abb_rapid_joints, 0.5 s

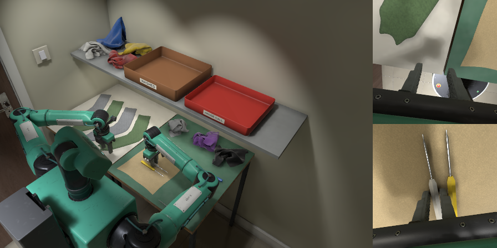R joints 76 1 -83 85 -105 96 -8, 528 126 796, 0 -1 -100, -100 0 0, 19. L joints 82 78 -80 134 -90 93 -123, 401 342 871, 1 0 -100, 1 -100 0, 46. Torso joints 513. Base. Camera -193 -590 1960, 61 44 -66, 60 -80 3
T_ROB_R: MoveAbsJ [75.5,1.0,-82.6,85.2,-105.1,96.0,-7.7], vmax, fine, tool0;
T_ROB_R: g_MoveTo 18.5;
T_ROB_L: MoveAbsJ [82.3,77.8,-80.0,134.1,-89.8,92.6,-123.2], vmax, fine, tool0;
T_ROB_L: g_MoveTo 45.6;
Set_torso [512.6];
Set_base [0.0,0.0,0.0];

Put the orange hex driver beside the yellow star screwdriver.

T_ROB_R: MoveAbsJ [77.6,1.0,-81.0,85.9,-103.1,98.0,-7.1], vmax, fine, tool0;
T_ROB_L: MoveAbsJ [82.4,77.8,-79.9,134.1,-89.7,92.6,-123.3], vmax, fine, tool0;
Set_base [0.0,0.1,0.0];
